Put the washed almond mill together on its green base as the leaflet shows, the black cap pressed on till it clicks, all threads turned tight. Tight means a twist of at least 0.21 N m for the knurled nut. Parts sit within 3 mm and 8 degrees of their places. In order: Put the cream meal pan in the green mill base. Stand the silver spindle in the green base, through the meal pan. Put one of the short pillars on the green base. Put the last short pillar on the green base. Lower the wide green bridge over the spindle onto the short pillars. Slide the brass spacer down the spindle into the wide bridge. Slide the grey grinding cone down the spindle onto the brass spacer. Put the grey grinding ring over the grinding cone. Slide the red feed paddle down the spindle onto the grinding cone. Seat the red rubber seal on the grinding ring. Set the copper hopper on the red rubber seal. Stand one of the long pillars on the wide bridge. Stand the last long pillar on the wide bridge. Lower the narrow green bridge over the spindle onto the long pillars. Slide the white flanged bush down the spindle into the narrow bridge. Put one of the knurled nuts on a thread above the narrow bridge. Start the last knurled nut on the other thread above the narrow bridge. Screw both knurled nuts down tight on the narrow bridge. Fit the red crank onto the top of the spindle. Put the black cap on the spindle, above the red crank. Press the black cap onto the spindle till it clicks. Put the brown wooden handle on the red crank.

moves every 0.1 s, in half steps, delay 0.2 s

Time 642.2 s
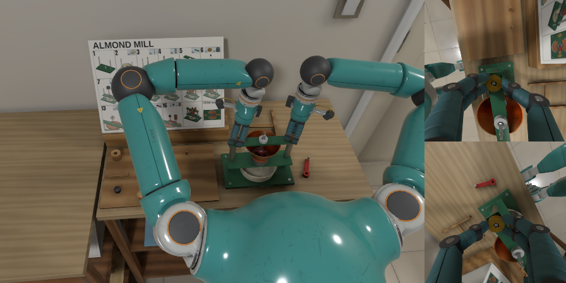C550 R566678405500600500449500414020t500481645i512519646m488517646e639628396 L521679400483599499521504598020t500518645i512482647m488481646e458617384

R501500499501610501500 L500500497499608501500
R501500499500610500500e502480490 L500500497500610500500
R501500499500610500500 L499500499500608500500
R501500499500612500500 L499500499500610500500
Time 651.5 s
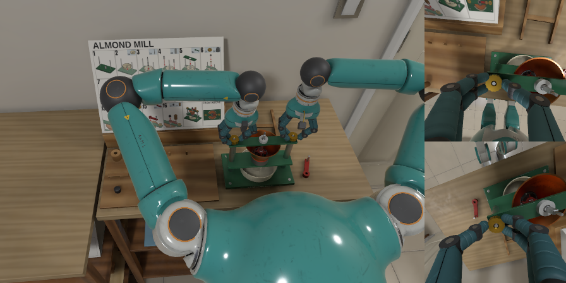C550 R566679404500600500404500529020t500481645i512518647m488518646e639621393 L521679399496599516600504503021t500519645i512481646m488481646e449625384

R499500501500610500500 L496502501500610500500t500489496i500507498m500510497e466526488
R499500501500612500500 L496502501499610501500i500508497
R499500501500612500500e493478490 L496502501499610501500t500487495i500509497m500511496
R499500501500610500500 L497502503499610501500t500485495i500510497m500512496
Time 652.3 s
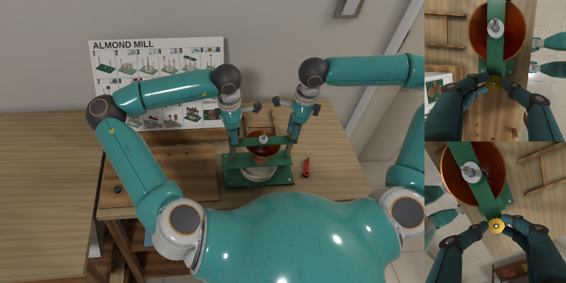C550 R565679404501600500538499593020t500480645i512518646m488518646e637613389 L520679399517599503496504400020t500519645i512482646m488481646e440637382

R499500501501576501500 L500502503500576500500i500510497
R500500500500548500500 L500502503500548500500
R500500500500522500500 L500502500500522500500
L500502500
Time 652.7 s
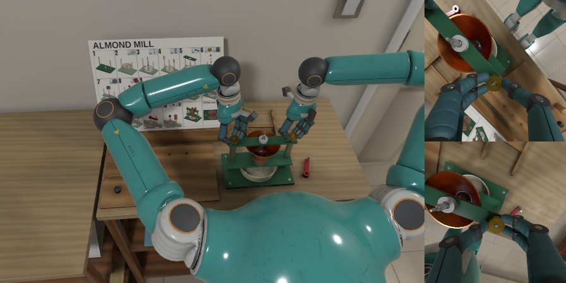C550 R565679404500600500589500546020t500481645i512518647m488518646e636609387 L520679400515599492433504426020t500519645i512482646m488481646e442642385

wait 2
Rt500507497i500494498m500494498 Lt500492497i500505498m500506498
Rt500499500i500499500m500499500 L500500500t500501500i500501500m500501500
Rt500498500i500501500m500502500 Lt500502500i500498500m500499500
Rt500498500i500503500m500503500 Lt500503500i500497500m500497500
Rt500497500i500504500m500504500 Lt500503500i500496500m500496500
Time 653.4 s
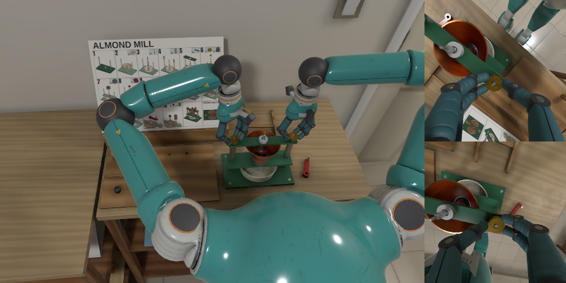C550 R565679405500600500593499537023t500479645i512519647m488519647e636609387 L520679400514599491426504433023t500521646i512481646m488480647e443642385

Rt500495500i500506500m500505500 Lt500505500i500494500m500494500
Rt500496500 Li500496500m500496500
R500498500
hold
hold
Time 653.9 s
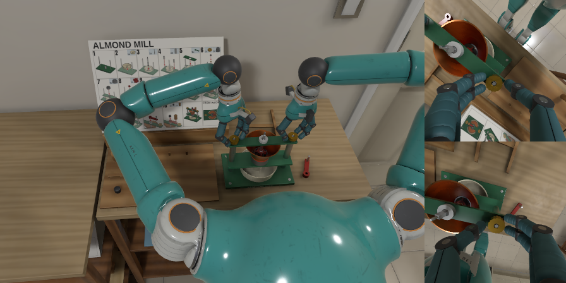C550 R565679404500600500593500537033t500474645i512524647m488524647e636609387 L520679400514599491426504433033t500525646i512476646m488475647e443642385

R500502500500488500500 L500500500500488500500
R500502500500466500500 L500500500500466500500e493488493
R501502499499438499500e501508504 L499502499500438500500
R501500499499412499500 L500500497500412500500
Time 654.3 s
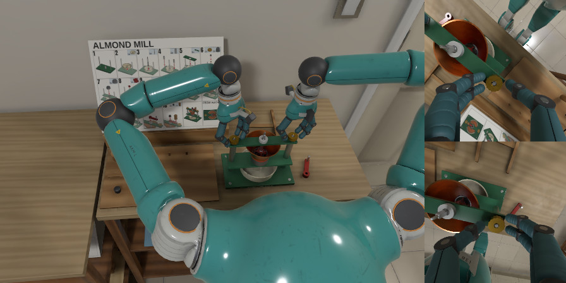C550 R565678404500600500592500540035t500474645i512526647m488525647e636609387 L520679400515599491428504431035t500526646i512475646m488474647e443642385

R501500499500394500500 L502500496500396500500e484474483
R503500500500390500500 L503500497501392499500
R501500499500390500500e505516509 L503500497501390499500
R501500499500390500500 L504498499501390499500
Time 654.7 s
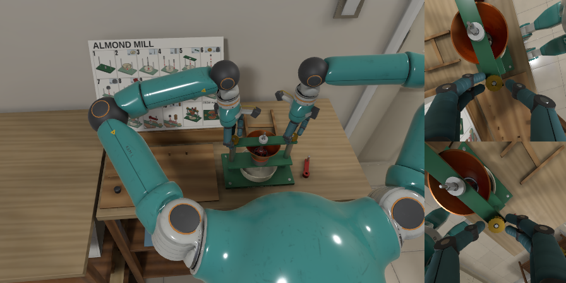C550 R565679404501600500552499585035t500474645i512526647m488525647e637612389 L520679399517599500480504402035t500526646i512475646m488474647e440638382

R501500501500390500500 L503498500500392500500
R503502503500390500500e504518507 L503500500500390500500e523470504
R501500501500392500500 L504500502501390499500
R501498499500390500500 L504500499501390499500
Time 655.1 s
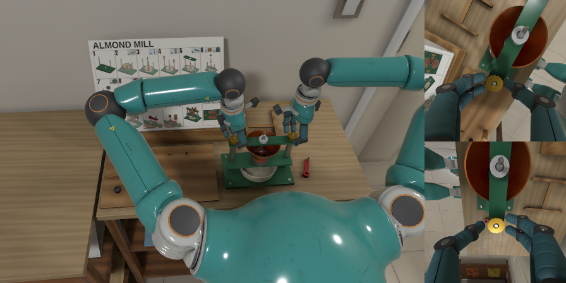C550 R565679404500600501472499596035t500474645i512526647m488525647e639617391 L521679399511599513558504418035t500526646i512475646m488474647e441632381

R501500501499388499500e503516509 L503500500500390500500e536470510
R501502504500390500500 L503498503500390500500
R500500503501390499500 L503498503501390499500
R500500500501390499500e500516508 L503500503501390499500e531478507
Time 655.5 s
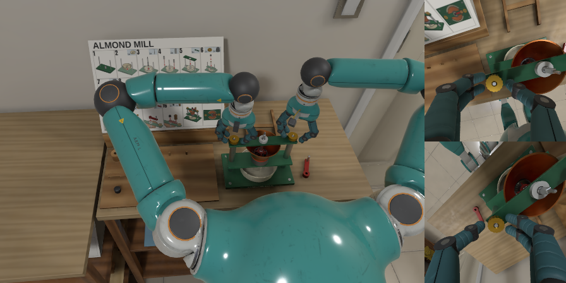C550 R566679404500600500411500545035t500474645i512526647m488525647e639620392 L521679399498599517599504487035t500526646i512475646m488474647e448625383

R499500501500390500500 L501500504501392499500
R499500501500388500500 L500500503501390499500
R500502503499390499500e497516508 L500500503500392500500e520482501
R499500501499390499500 L498500504500390500500
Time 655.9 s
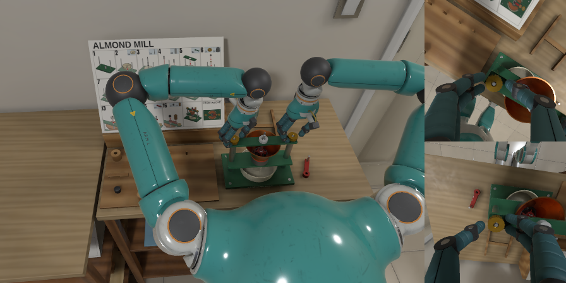C550 R566678405500600501406500465035t500474645i512526647m488525647e640624394 L521679400487599510577504563035t500526646i512475646m488474647e455620385

R497500500500390500500 L499500501501392499500
R497500500500388500500e497518508 L499500501501390499500
R499500501500390500500 L497498503501392499500e496486490
R500500500501390499500 L496500501500390500500
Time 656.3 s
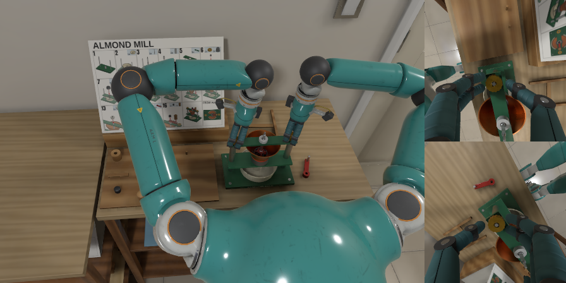C550 R565679405500600500463500407035t500474645i512526647m488525647e639628397 L521679400484599497506504600035t500526646i512475646m488474647e458618385

R499500499501390501500 L496500501500392500500
R499500499500390500500e496516507 L496500501501392499500
R497500500500402500500 L497500500501402499500e479486481
R499500499500424500500 L497500497500426500500
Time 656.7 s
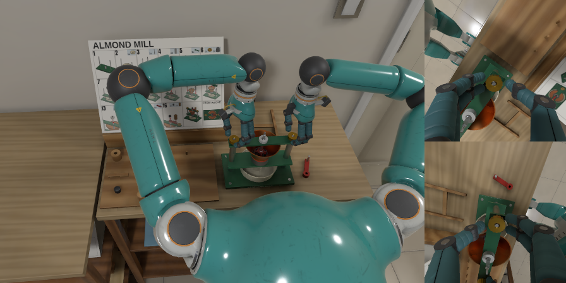C550 R565679405500600500543500410035t500474645i512526647m488525647e638632398 L520679400491599486432504573035t500526646i512475646m488474647e456615382

R500500500500452500500 L499500499500454500500
R500500500500480500500 L500500500500480500500
hold
hold
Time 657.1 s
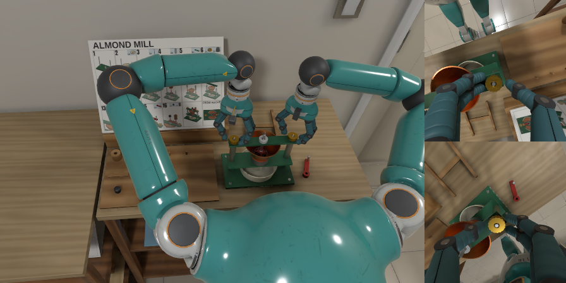C550 R565679405500600500585500448035t500474645i512526647m488525647e638635399 L520679400500599483403504524035t500526646i512475646m488474647e453613379

R500500500t500503501i500495500m500496500 Lt500495500i500503501m500504500
Rt500504501i500494500m500495500 Li500504501m500505500
Rt500504500m500495500 Lt500495500i500504500m500505500
Rt500506500i500494500m500495500 Lt500495500i500506500m500505500
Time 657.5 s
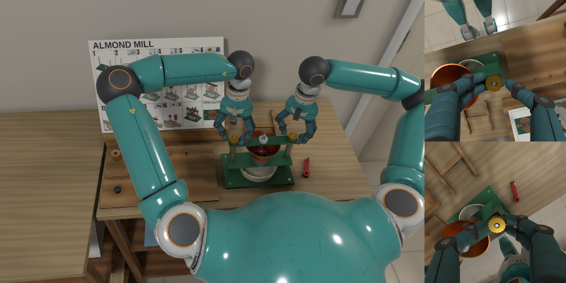C550 R565679405500600500586500449032t500475645i512524647m488524647e638635399 L520679400500599483403504522031t500524646i512476647m488476647e452613379

Rt500506500i500494500m500499500 Lt500495500i500506500m500505500
Ri500499500 Lt500499500m500505500
Rt500505498i500495498m500495498 Lt500494498i500504499m500504499
Rt500516493i500486494m500485495 Lt500482492i500513494m500512495
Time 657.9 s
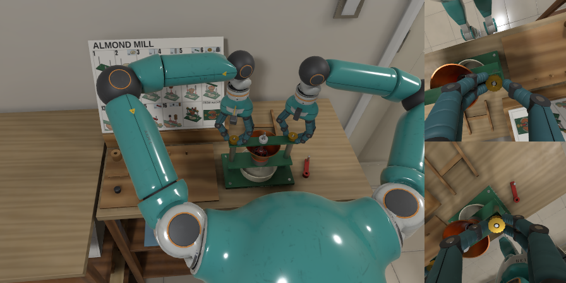C550 R565678405500600500586500449023t500480646i512520648m488521647e638635399 L520679400500599483403504523023t500521646i512481648m488481647e453613379

Rt500526486i500477490m500477491 Lt500472486i500521491m500520491
Rt500529485i500475489m500475490 Lt500470484i500523490m500522490
R500500500500502500500t500528485 L500500500500502500500t500470484i500523490m500522490
R500498500500522500500 L500500500500522500500t500471485
R500498500500546500500 L501498501500548500500
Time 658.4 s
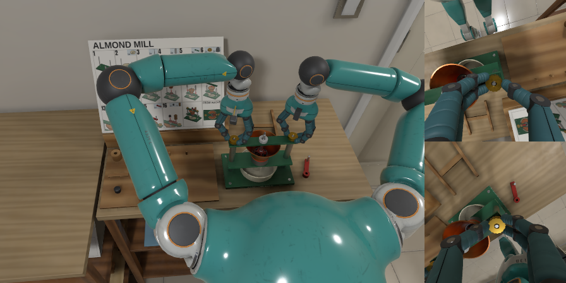C550 R565679405500600500586500449019t500483645i512517646m488519646e638635399 L520679400500599483403504523020t500518645i512482646m488482646e453613379

R500500500500574500500i500477490e502482493 L503498500500576500500m500522491
R500500500500594500500 L503500500500598500500t500476489i500520492m500517494e519508515
R500498500500604500500 L501500499499608501500t500480491i500518493m500514495
R500500500501608501500 L501500499499610501500
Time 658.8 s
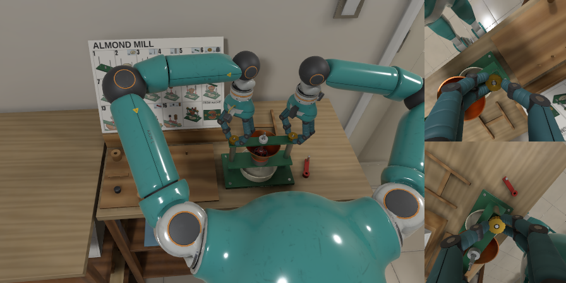C550 R565679405500600499558499419018t500483645i512517646m488519646e638633399 L521679401493599485421504561019t500518645i512481647m488483646e455615381

R499500499501608501500 L501500499500612500500t500477489i500520491m500517493
R499498499500608500500e502480493 L500500497500610500500t500478490i500520492m500516494e501508504
R499498499500608500500 L500500497499610501500
R497500500500606500500 L500500497499610501500t500476489i500522491m500518493
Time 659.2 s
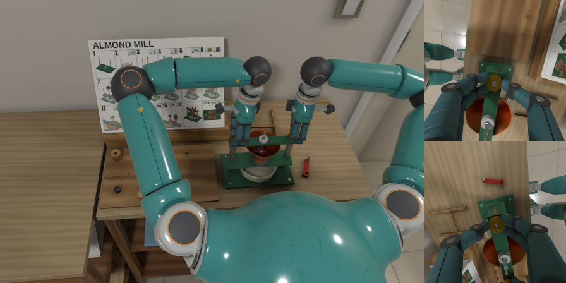C550 R566679405500600500482500402018t500483645i512517646m488519646e639630397 L521679400485599495492504600019t500518645i512481647m488483646e458617384

R497500500500606500500e500480492 L499500499500610500500t500473487i500524490m500520492
R497498500500608500500 L497500497500610500500t500474487i500523490e479510495
R497498500500608500500 L497500497500610500500t500473487i500524490
R499500501500608500500 L496500498499610501500t500472486i500525489m500521491
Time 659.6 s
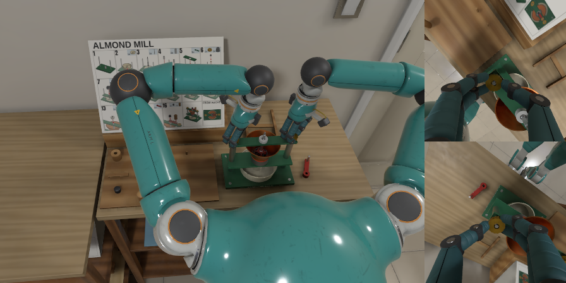C550 R566679404500600500417500444018t500482645i512517646m488519646e640626395 L522679400486599508567504574019t500518645i512481647m488483646e456620385

R499500501500608500500 L496500498499610501500
R499498501503608500500e497478491 L496500501500612500500e462524489
R499500501501608499500 L496500501499610499500
R497500503500608500500e496476490 L496500501499610501500
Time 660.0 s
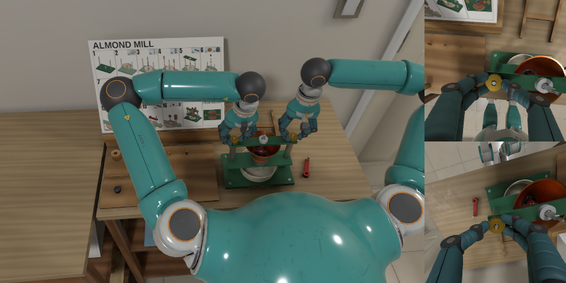C550 R566679404500600500402500521018t500483645i512517646m488519646e640623394 L521679399496599517600504500019t500518645i512481646m488483646e450624384

R497500503500606500500 L494502503499610501500
R499500501500608500500 L496500504499610501500e469528491
R499500501500608500500 L497500503497610500500
R500498503500604500500 L498502504499608499500
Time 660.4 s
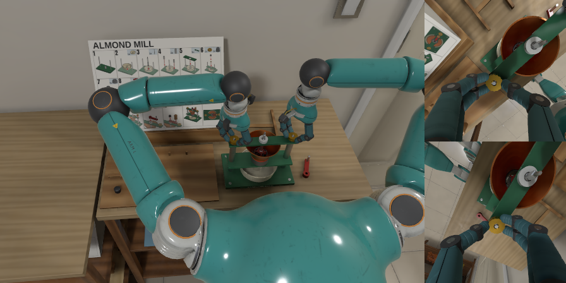C550 R565679404501600501447500585018t500483645i512516646m488519646e639618392 L521679399509599514568504427019t500518645i512481646m488483646e443631382

R500500503500586500500e497482491 L498500504499588499500e492522500
R500500503500562500500 L500500503500564500500t500475488i500523490m500518493
R501500501500534500500i500479491m500475489 L501500501500534500500t500472486i500526489m500519492
L501500501500512500500
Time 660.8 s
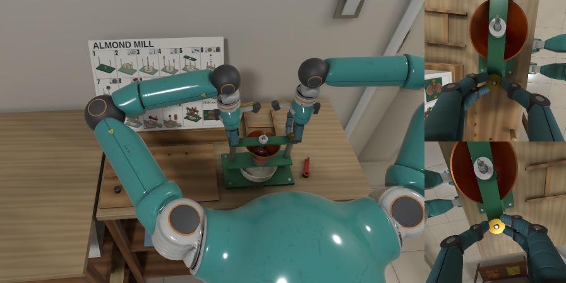C550 R565679404501600500513500599018t500483645i512516646m488519646e638614390 L520679399517599504504504400018t500518645i512481646m488484646e439636381

hold
hold
R501500501500538500500 L501500501500538500500
R501500501500572500500 L501500501500572500500
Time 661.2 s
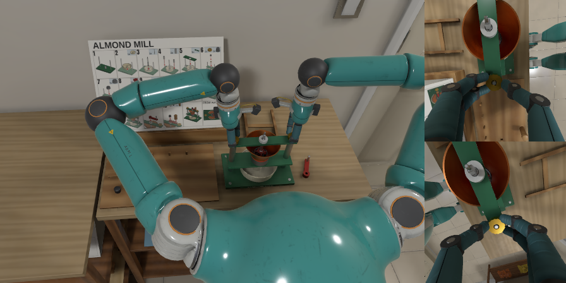C550 R565679404501600500522500598018t500483645i512515646m488519646e637614390 L520679399517599503494504400018t500518645i512481646m488484646e439637381

R501500501500554500500 L501500501500554500500
hold
L503500500500504500500
hold
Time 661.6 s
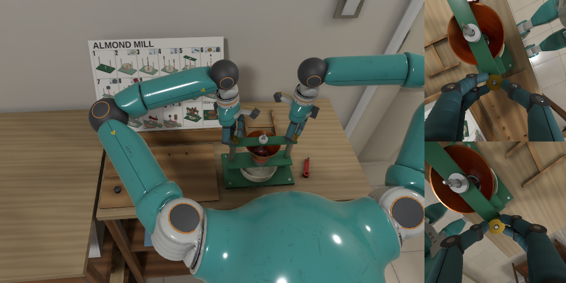C550 R565679404501600500554500584018t500482645i512515646m488519646e637612389 L520679400517599498461504408018t500518645i512481647m488485646e440640383

R503500500500506500500 L503500500500508500500
R503500500500530500500e499488493 L503500500499540501500e508502506
R503500500500550500500 L503500500499568501500
R503500500500538500500i500481492m500474489 L503500500500554500500
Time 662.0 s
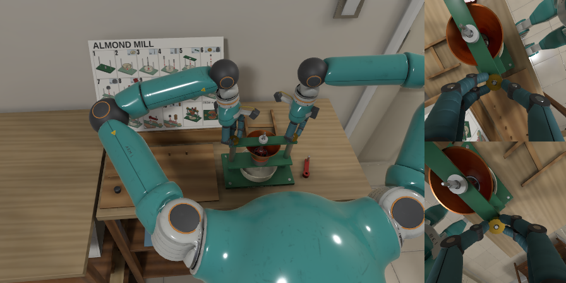C550 R565679404501600500558499582017t500482645i512515646m488520646e637612389 L520679400517599497456504410018t500518645i512481647m488485646e440640383

R503500500500516500500
hold
hold
R504500499500530500500 L504500499500540500500
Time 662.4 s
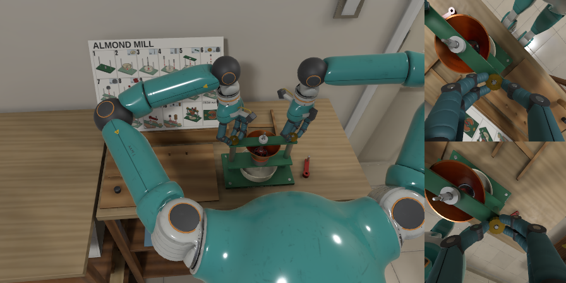C550 R565679405501600500574499567017t500483645i512514646m488519646e637610388 L520679400515599492432504427017t500518645i512481647m488486645e442642385

R503500500500554500500 L506500500499574501500i500527488m500517493
R504500499500540500500 L504500499497556500500
L504500496499522499500
R503500497500504500500 L504500496
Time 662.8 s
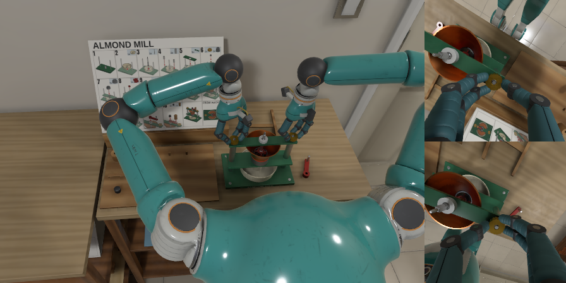C550 R565679405501600500588499548017t500482645i512514646m488520646e636610388 L520679400511599488413504451017t500518645i512481647m488486645e445643387

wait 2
Lt500478490i500521491m500512495
Lt500492498i500507498m500504499
Lt500501500i500499500m500499500
Ri500483492m500474488 L504498496t500502500i500498500m500498500
Lt500503499i500497500m500497500
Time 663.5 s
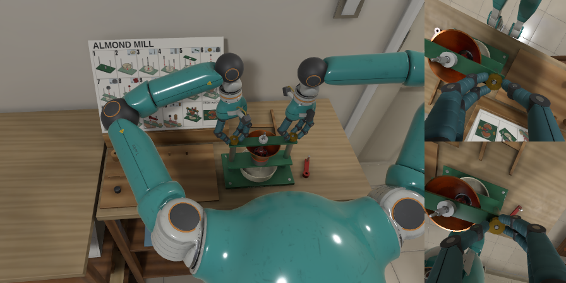C550 R565679405500600500589500546017t500482645i512514646m488520646e636610388 L520679400511599487411504454018t500518645i512480647m488486645e445644387

Lt500503500i500496500m500496500
Lt500505500i500496500m500492501
Lt500505500m500491501
Lt500503500m500492501
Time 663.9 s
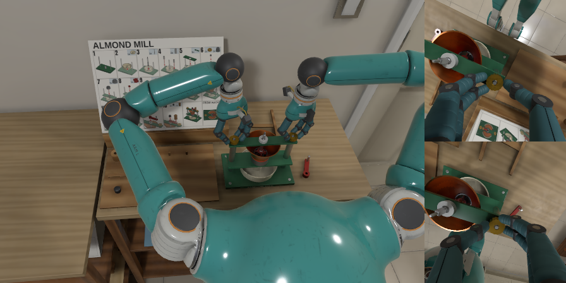C550 R565679405500600500589500546017t500482645i512514646m488519646e636610388 L520679400511598487411504455026t500522645i512477647m488482646e446644387

Lm500497500
L500500500500496500500
L499502499500480500500m500501500e490492493
L499502496501458501500
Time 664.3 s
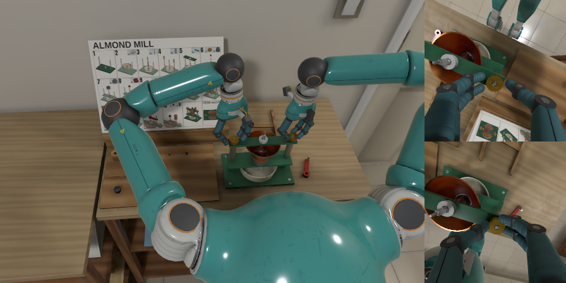C550 R565679405500600500589500546017t500482645i512514646m488519646e636610388 L520679400511598487411504455035t500526645i512475647m488474647e446644387

L500500494501430501500
L500500494500408500500
L500498494501402499500e477476481
L502500496501400499500
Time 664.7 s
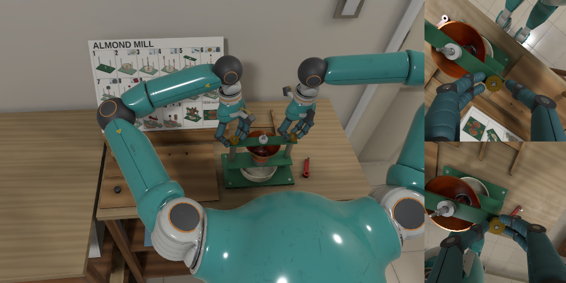C550 R565679405500600500589500546017t500482645i512514646m488519646e636609388 L520679400514599491429504430035t500526645i512475647m488474647e443642385

L502500496500398500500
L503500497500398500500e496472490
L504498499501400499500
L504498499501400499500
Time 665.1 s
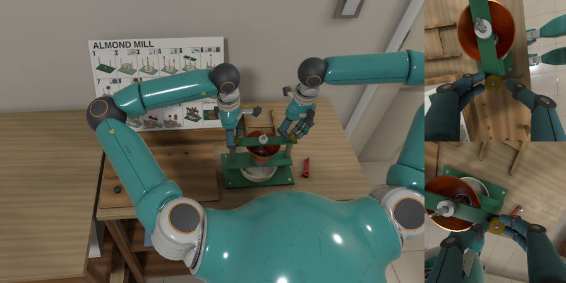C550 R565679405500600500589500546017t500482645i512514646m488519646e636609388 L520679399517599503496504400035t500526645i512475647m488474647e439637382

L504498499500398500500
L504500499500402500500e523466504
L504500499501418499500
L501498499501442499500
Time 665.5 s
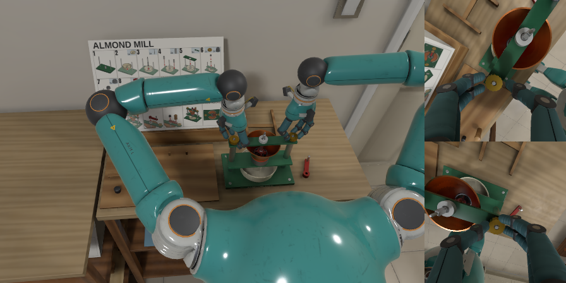C550 R565679405500600500589500546017t500482645i512514646m488520646e636609388 L521679399510599514565504424035t500526645i512475647m488474647e442631381

L500500500500468500500
Ri500484493m500473488
hold
hold
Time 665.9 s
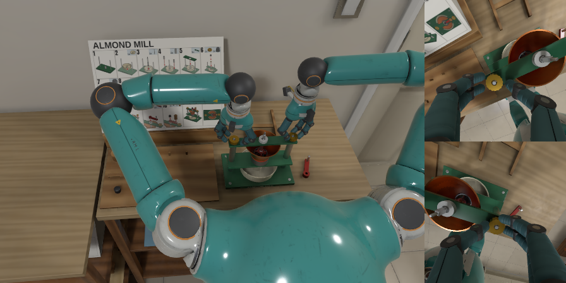C550 R565679405500600500589500546017t500482645i512514646m488519646e636609388 L521679399503599517592504460035t500526645i512475647m488474647e445627382

Lt500496500i500506500m500505500
hold
Lt500496500m500505500
Lt500496500i500506500m500505500
Lt500496500i500506500m500505500
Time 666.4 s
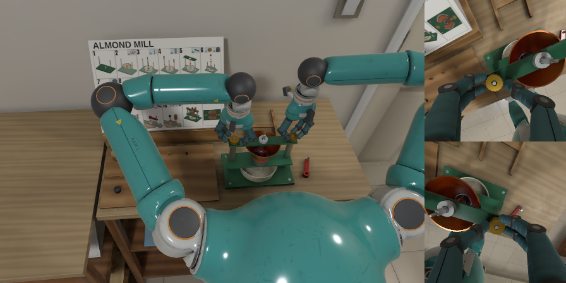C550 R565679405500600500589500546017t500482645i512514646m488519646e636609388 L521679399503599517592504460029t500524645i512478647m488477647e445627382

L501500499t500496500i500501499m500505500
Lt500495499i500505498m500504499
Lt500484493i500514494m500512495
Lt500475488i500522491m500520491
Lt500480491i500518493m500516493
L501498499500514500500t500479491i500519493m500517494
L500498497500540500500t500476489i500521492m500519493
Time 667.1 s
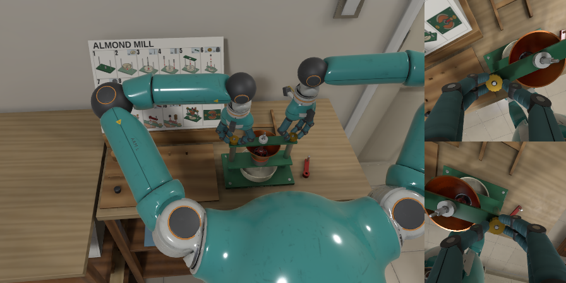C550 R565679405500600500589500546017t500482645i512514646m488519646e636609388 L521679399503599517592504460020t500519645i512482646m488482646e445627382

L499498499500546500500t500473487i500524490m500521491
L500500500500526500500t500472486i500526489m500522491
Lm500519491
Li500527488
